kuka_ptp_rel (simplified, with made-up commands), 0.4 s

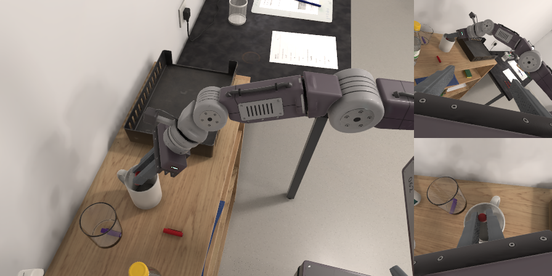R joints -11 74 31 13 36 160, 743 -18 108, 60 25 -76, 39 -92 0, 16. L joints 60 4 129 57 92 66, 328 210 331, 52 -77 -37, -67 -63 39, 110. Torso joints 725. Camera 486 336 790, 15 -58 -80, -97 -24 -1

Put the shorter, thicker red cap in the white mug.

R: PTP_REL {A1 -0.12, A2 8.08, A3 -12.05, A4 -1.26, A5 3.83, A6 1.61}
R: GRIP(9.0)
L: PTP_REL {A1 0.05, A2 -0.01, A3 0.01, A4 -0.03, A5 0.03, A6 -0.03}
